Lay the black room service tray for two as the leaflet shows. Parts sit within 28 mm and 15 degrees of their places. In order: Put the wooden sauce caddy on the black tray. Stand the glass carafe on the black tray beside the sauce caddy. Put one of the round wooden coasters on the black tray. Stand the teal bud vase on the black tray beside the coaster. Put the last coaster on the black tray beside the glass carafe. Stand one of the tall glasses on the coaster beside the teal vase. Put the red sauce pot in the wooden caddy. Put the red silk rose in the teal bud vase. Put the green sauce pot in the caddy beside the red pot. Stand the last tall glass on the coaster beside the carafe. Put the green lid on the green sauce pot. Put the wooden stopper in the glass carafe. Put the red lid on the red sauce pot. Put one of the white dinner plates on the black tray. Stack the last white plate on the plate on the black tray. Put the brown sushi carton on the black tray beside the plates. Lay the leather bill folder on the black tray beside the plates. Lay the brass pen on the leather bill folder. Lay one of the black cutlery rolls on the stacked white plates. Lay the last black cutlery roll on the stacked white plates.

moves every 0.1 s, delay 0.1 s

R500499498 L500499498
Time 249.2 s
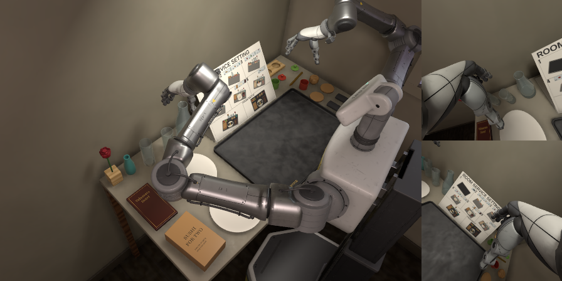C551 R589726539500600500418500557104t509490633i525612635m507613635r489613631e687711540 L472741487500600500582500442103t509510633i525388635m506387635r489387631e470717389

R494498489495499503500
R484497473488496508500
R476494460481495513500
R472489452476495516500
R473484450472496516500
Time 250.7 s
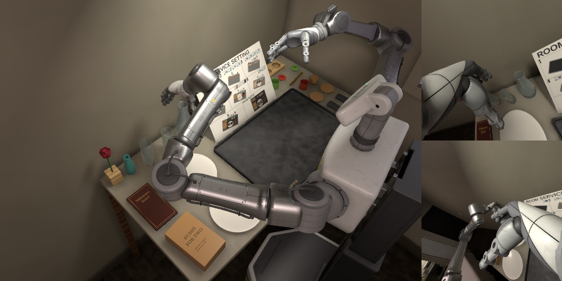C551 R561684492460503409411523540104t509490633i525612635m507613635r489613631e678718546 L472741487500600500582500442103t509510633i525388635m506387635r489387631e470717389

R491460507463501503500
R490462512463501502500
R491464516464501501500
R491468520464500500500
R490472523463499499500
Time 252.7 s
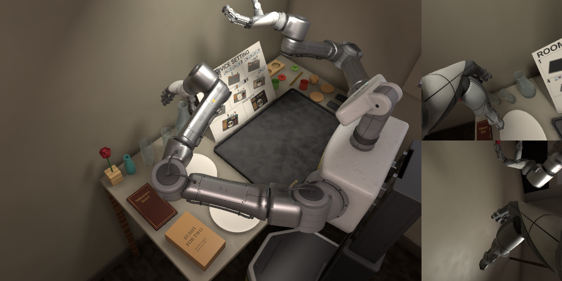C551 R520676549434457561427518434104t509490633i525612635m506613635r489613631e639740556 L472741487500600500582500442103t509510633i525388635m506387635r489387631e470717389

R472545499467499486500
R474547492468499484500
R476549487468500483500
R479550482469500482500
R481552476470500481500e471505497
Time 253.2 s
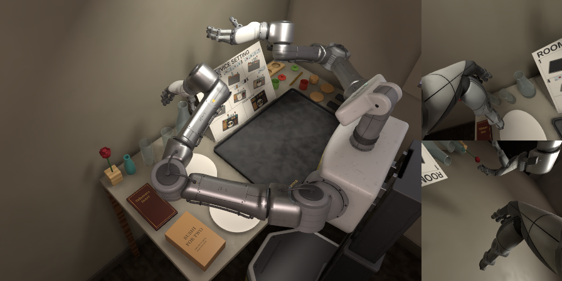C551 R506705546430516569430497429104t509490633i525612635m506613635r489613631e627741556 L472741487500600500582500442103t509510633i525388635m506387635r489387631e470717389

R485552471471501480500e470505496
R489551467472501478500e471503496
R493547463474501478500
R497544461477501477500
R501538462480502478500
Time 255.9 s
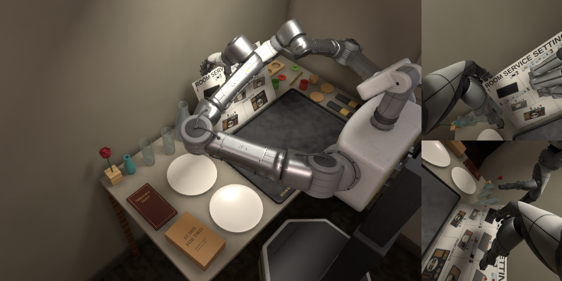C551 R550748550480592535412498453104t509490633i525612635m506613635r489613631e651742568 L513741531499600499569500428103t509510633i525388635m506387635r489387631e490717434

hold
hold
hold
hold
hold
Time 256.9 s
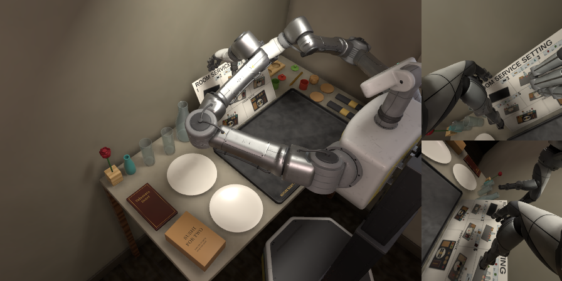C551 R550748550481592536411499454104t509490633i525612635m506613635r489613631e654742568 L513741532500600500569500427103t509510633i525388635m506387635r489387631e492717436

Ri496500500m499468493r499473500
Ri493500500m499444471r499442481
Ri494500500m501449453r500437454
Ri496500500m502469455r501462446
Rr502487464
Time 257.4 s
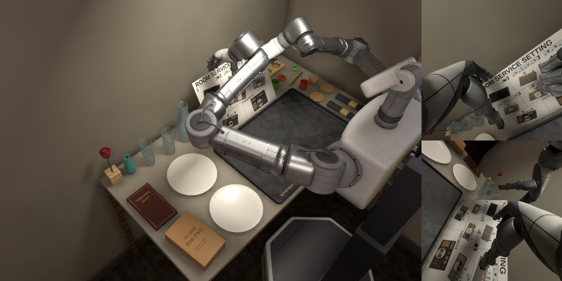C551 R551748550481591536411499454075t509490633i517612634m506550591r488545589e654742568 L513741532500600500569500427103t509510633i525388635m506387635r489387631e492717436

Rm500497490
Rr501499493
Rr500501495
Re490517494
Re483529489
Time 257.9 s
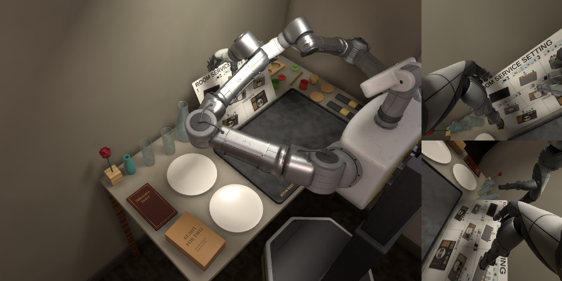C551 R551748550481591536411499454072t509490633i517610635m506547581r489544572e653744568 L513741532500600500569500427103t509510633i525388635m506387635r489387631e492717436

Re478534485
Re477531484
hold
hold
hold
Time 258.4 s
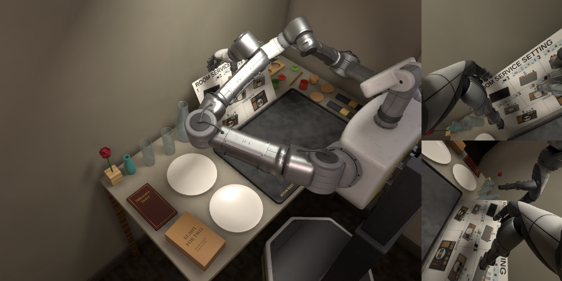C551 R550748550481592535411499454072t509490633i517610635m506547581r489544571e646756562 L513741532500600500569500427103t509510633i525388635m506387635r489387631e492717436

hold
hold
R506496512500499500500t501505501i500497501e504499501 L493506487500504500500
R511494527499497499500t501508501i499494501 L485513474500508500500
R516495540498496498500t502511500i500491500 L478519463500511500500
R518498546498495498500t502511500i500490500 L475522458500512500500
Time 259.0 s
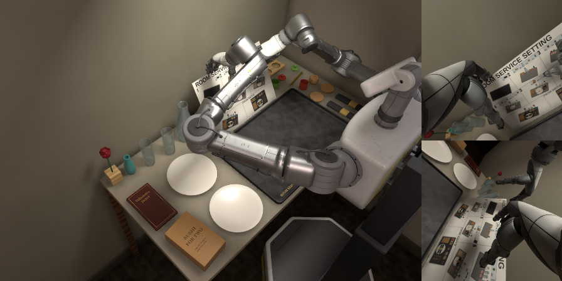C551 R553747557481592534413500451063t510496634i516605636m506547581r489544571e651754564 L509745526500600500563500422103t509510633i525388635m506387635r489387631e487721425

R520500550498495498500t502510500i500491499 L474524455500513500500
R520501550498495498500t502509500i500491500 L474525455500513499500
R520501550498495498500t502510500i500490500e510491504 L474524456500513499500
R520501550498495498500t502511500i500490500 L474524456500513500500
R519502550498495497500t500504500i500496500m500500499 L474524456500513500500
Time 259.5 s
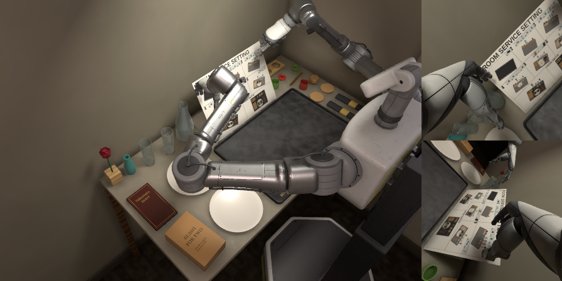C551 R563748583481594528418500443040t512512634i517589636m506547581r489544571e660749567 L495757503500600501543500410103t509510633i525388635m506387635r489387631e483727392

R519505550498495497500t501521497i501478497m500500497r500500498 L474523457500513499500e506497446
R518513547499496498500t500499500i500498500m500501500r500499500 L477522461499512499500e507494453
R517522543499496498500t500499500i499500500m500500501 L479519465500510500500e507491463
R515535535499497498500t499494501i499507501r500500501 L483517471500509500500e507493470
R511542528500498498500 L486511477500507500500e506494479
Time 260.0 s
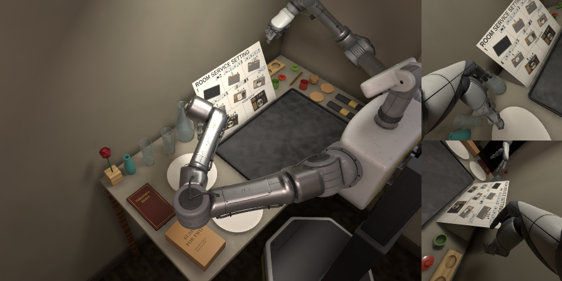C551 R573755608482596522423501436029t513519634i516581635m506547580r489543571e660745568 L483769483500600501522501403103t509510633i525388635m506387635r489387631e487724367

R509547522501498498500 L493505486e503498491
R509549520500498499500
R509549519500498499500 L501500499
R508549519500498499500
R508546519500498499500
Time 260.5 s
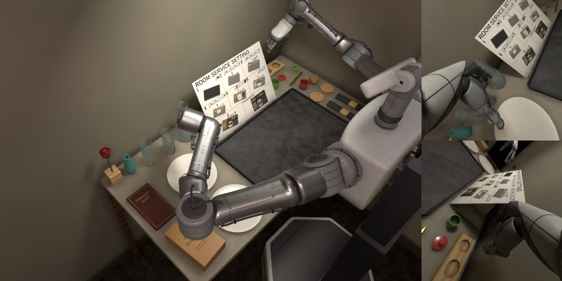C551 R577780620484597520426501433029t513519634i516582636m506547580r489543571e658751566 L480772478500600501518501402103t509510633i525388635m506387635r489387631e488723364

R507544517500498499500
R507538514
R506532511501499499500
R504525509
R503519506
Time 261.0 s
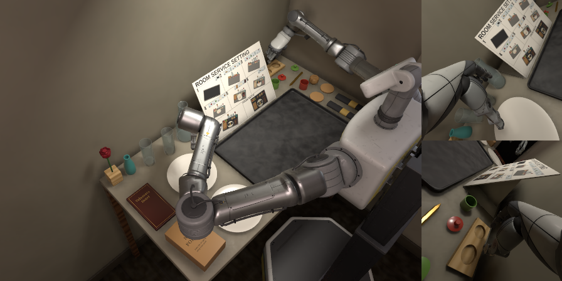C551 R580801628484597519428502431029t513519634i516582636m506547580r489543571e649751565 L480772478500600500518500402103t509510633i525388635m506387635r489387631e488723364

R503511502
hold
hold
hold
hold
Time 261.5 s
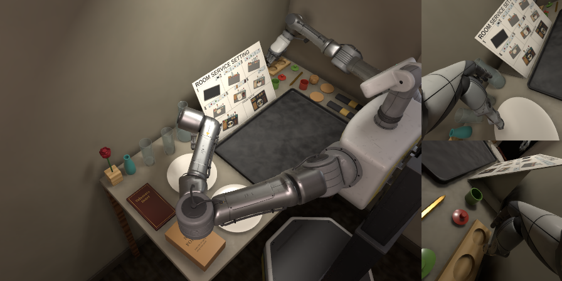C551 R581806629484597519428502431029t513519634i516582636m506547580r489544571e648751565 L480772478500600500518500402103t509510633i525388635m506387635r489387631e488723364

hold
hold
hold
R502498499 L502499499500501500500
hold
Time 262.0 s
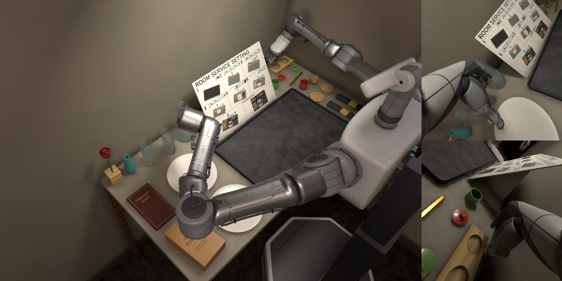C551 R581806629485597519428502431029t513519634i516582636m506547580r489543571e648751565 L480772478500600500517500402103t509510633i525388635m506387635r489387631e488723364

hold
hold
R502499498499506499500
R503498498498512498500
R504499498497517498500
